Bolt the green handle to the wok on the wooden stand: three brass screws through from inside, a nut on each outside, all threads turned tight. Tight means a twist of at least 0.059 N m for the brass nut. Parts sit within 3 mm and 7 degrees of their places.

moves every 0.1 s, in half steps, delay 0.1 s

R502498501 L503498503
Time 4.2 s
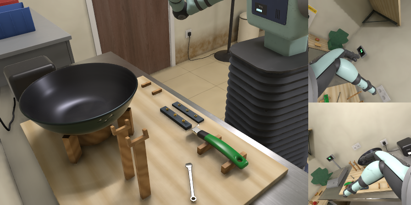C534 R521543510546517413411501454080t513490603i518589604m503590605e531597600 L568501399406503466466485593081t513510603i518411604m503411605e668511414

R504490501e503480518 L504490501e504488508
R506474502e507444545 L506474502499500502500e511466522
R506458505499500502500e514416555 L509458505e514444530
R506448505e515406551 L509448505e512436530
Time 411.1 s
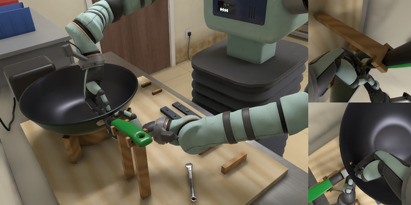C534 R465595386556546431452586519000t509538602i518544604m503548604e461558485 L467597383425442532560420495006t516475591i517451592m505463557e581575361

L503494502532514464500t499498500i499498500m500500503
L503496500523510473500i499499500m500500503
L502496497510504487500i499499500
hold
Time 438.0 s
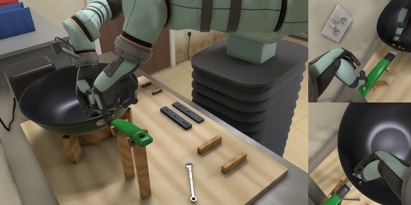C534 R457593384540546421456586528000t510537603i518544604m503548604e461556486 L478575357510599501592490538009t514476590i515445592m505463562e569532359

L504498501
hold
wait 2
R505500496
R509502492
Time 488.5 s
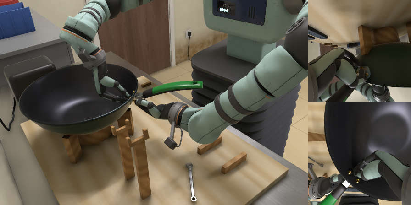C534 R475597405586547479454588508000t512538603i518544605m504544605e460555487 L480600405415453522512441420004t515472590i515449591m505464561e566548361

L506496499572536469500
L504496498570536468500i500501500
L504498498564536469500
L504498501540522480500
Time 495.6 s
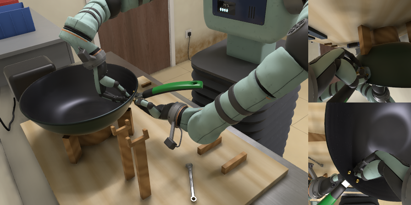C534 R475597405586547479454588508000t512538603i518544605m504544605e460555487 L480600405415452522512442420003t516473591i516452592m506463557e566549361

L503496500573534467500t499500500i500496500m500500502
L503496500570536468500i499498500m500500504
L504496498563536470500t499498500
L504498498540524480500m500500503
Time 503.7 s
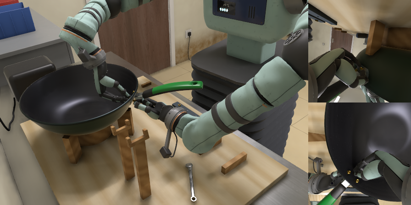C534 R475597405586547479454588508000t512538603i518544605m504544605e460555487 L480599404411458520492472404007t516476590i515449592m505463556e566553361

L504496498566536470500t499498500m500500505
L506498499540524480500m500500505
hold
L503496500503500500500m500500502
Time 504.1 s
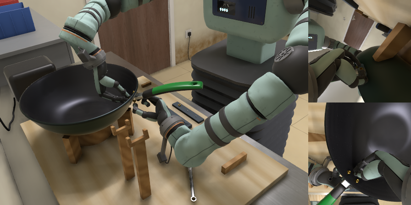C534 R475597405586546479454588508000t512538603i518544605m504544605e460555487 L480600404409466525470511405006t515474590i515448592m505464560e565563365

hold
Lm500500501
hold
hold
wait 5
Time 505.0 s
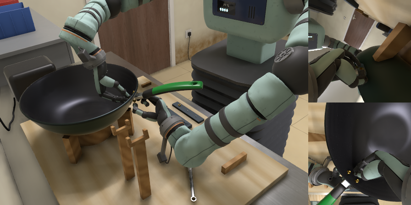C534 R475597405586546479454588508000t512538603i518544605m504544605e460555487 L480600404409466524470512405006t515474590i515447592m505464562e565563365

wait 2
L503496502t500496500i500505500
hold
L503496502t500496500i500505500
Lt500497500i501506499
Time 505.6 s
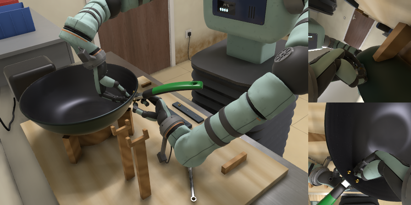C534 R475597405586546479454588508000t512538603i518544605m504544605e460555487 L480600404409466524470512405001t515471590i515451592m505464562e565563365

Lt500502500i501506499
L504496501496498502500t500501499i500501499
L503496502472484514500t501497498i501503498m500500499e495472494
L502498501444468527500m500500498
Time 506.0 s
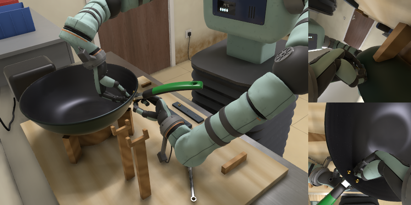C534 R475597405586546479454588508000t512538603i518544605m504544605e460555487 L480600405409465523473507404000t515472590i516455592m505464562e565560364

L502498501430464532500t500496499i500504499
L502498501427464532500m500500498
L502498501427466532500i500504498m500500498
L502498501431472528500t500495498i501504498m500500498
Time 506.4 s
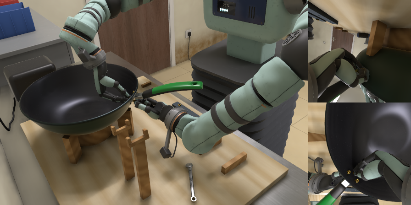C534 R475597405586546479454588508000t512538603i518544605m504544605e460555487 L480600405413455520503455411000t515471591i516455592m505464560e567551361

L502496501457484517500
L502496501485494506500
Lt500494497i501505497m500499498
Lt500493497i501506497m500500498
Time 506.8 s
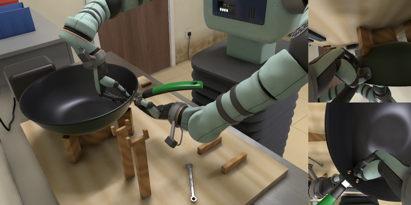C534 R475597405586546479454588508000t511538603i518544605m504544605e460555487 L480600405416452523518434427000t515471591i516455592m505464558e568550360

hold
Lt500491496i501507496m500500498
Lt500496498i501504498m500500499
L501494498t500501500i500501500m500500501
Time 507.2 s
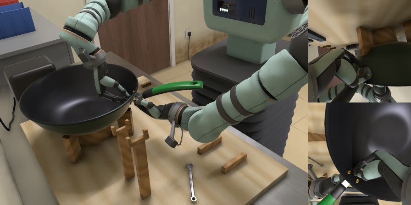C534 R475597405586547479454588508000t511538603i518544605m504544605e460555487 L480600405415452523518434427000t515471591i516455592m505463556e568550360

Li500499500
Lt500502500i500498500
L502494501515508494500t500503500i500497500
L502494501546520482500t500504500i500497500e487510510
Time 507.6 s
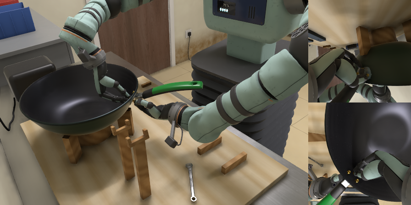C534 R475597405586547479454588508000t512538603i518544605m504544605e460555487 L480600404415452523515438423002t516472590i516453592m505463557e568550360

L503494500566528473500t499505500i499496500
L504496501573534468500t499503500
L504496501573536468500t499499500i499496500m500500502
L503496500571538466500m500500504
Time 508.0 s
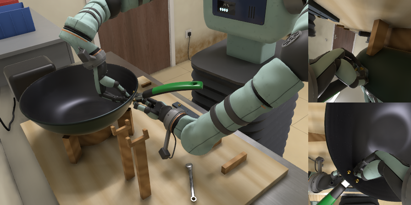C534 R475597405586547479454588508000t512538603i518544605m504544605e460555487 L480599404411460520488479403007t515476590i515449592m505463557e566554362

L504498498552530474500m500500504
L506498499524514488500m500500503
Lm500500502
hold
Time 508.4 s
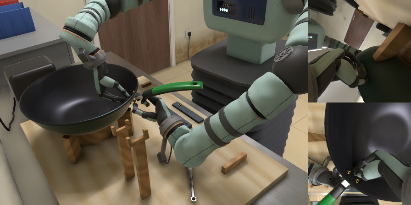C534 R475597405586546479454588508000t512538603i518544605m504544605e460555487 L480600404409467525470512405006t515474590i515447592m505464561e565563365

hold
hold
hold
L502494501
hold
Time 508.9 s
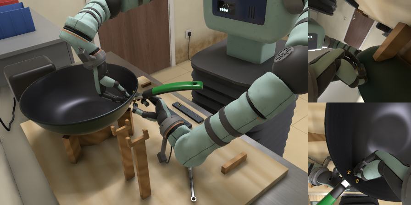C534 R475597405586546479454588508000t512538603i518544605m504544605e460555487 L480599404409466524470512405006t515474590i515447592m505464562e565562365

hold
hold
hold
hold
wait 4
